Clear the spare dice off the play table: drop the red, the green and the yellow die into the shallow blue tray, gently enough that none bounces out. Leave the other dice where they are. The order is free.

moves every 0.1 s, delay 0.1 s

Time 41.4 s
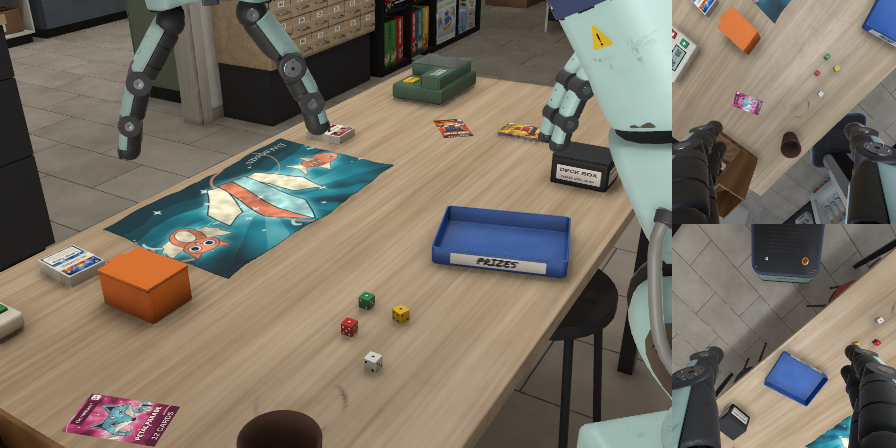C527 R584576460500600500402500482152t500408677i515590678m485590678e644471405 L471559423500600500598500518152t500592677i515409678m485409678e508464346

hold
R502500500 L502504502t500496500i500504500m500504500
R504500500 L505511505500501500500t500493500i500508500m500508500
R508500500 L509521509500503500500t500490500i500510500m500510500
R513500499 L512530512500504500500t500490500i500510500m500510500
R517500499 L515537516500505500500t500491500i500510500m500510500
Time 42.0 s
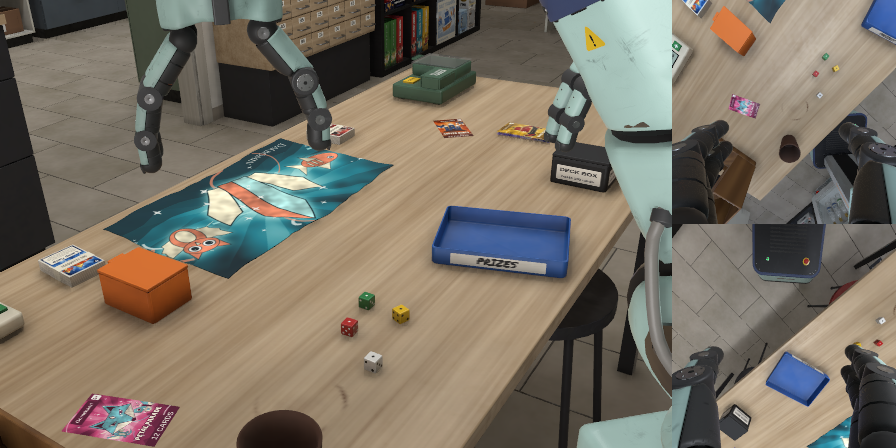C527 R586576460500600500402500482152t500408677i515590678m485590678e645471405 L473565425500600500599500516141t500583677i515419678m485419678e507465348

R520499499 L518542518500506500500t500493500i500510500m500510500
R524500499 L519544519501506500500t500494500i500510500m500510500
R526500499 L519544519501505500500t500494500i500511500m500511500
R527500499 L519544519501505500500t500493500i500511500m500511500
R528500499 L519545520501506500500t500493500i500511500m500511500
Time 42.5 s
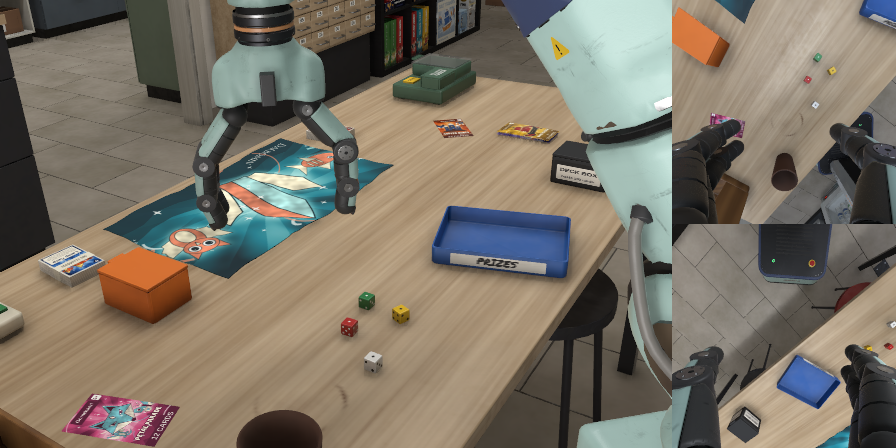C527 R598576459500600500402500482152t500408677i515590678m485590678e653468403 L482587435500600499600500506113t500571677i515435678m485435678e504471361

R528500498 L519545520501506501500t500492500i500511500m500511500
R527499498 L519544519501506501500t500492500i500511500m500511500
R527500499 L519544519501506500500t500491500i500511500m500511500
R525500499 L518544519501506500500t500491500i500512500m500512500e495526530
R521500500 L517543518501505500500t500491500i500512500m500512500
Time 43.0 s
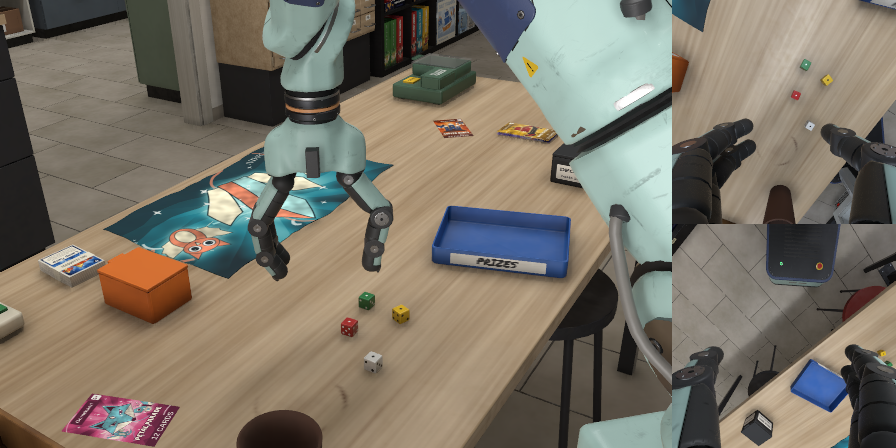C527 R612576459500600500402500482152t500408677i515590678m485590678e663465399 L492611445500600499600500495084t500559677i515452678m485452678e502481378

R518500499 L515540516501505500500t500491500i500512500m500512500
R514500499 L512532512501504500500t500491500i500512500m500512500
R510500499 L508523508500503500500t500490500i500506500m500506500
L504514505t500489500i500505500m500505500
R501499500 L502509501t500489500i500503500m500503500
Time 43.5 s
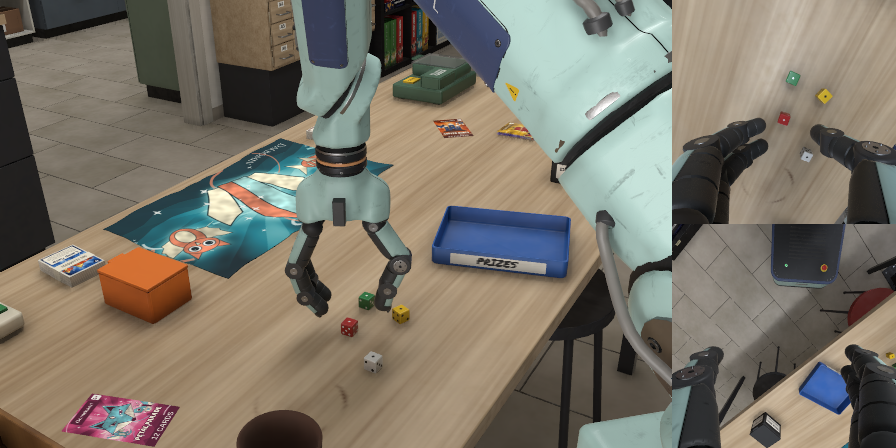C527 R620576458500600500402500482152t500408677i515590678m485590678e668464397 L499628451500600499599500488054t500544677i515467678m485467678e502493391

L501505499t500489500
L500503499t500496499i500505499m500505499
Lt500488496i500510497m500510497
R500500500 Lt500498500i500501500m500501500
Lt500499501i500497501m500497501
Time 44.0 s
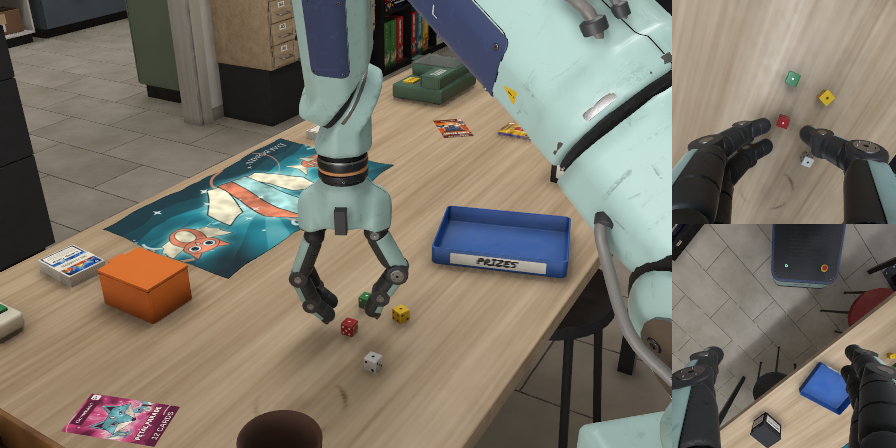C527 R620576458500600500402500482152t500408677i515590678m485590678e668464397 L499630451500600500599500488031t500529675i515476677m485476677e502495392

hold
hold
L500507500500501500500t500498500i500502500m500502500
L499513500t500494500i500506500m500506500
L499515500500502500500t500491500i500510500m500510500
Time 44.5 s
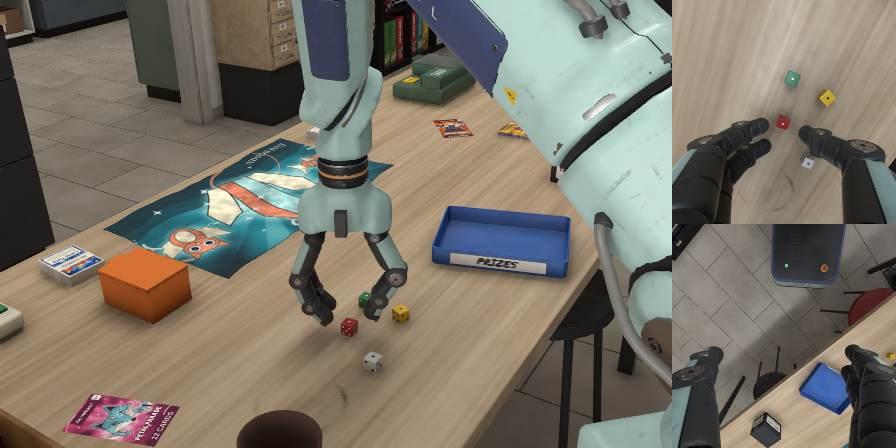C527 R620576458500600500402500482152t500408677i515590678m485590678e668464397 L499632451500600500599500487035t500530677i515472678m485472678e502495392

L500513501t500489500i500511500m500511500
L500509500t500496500i500501500m500501500
L500506500t500496499i500503499m500503499
L500504500t500498500i500502500m500502500
Lt500495500i500505500m500505500
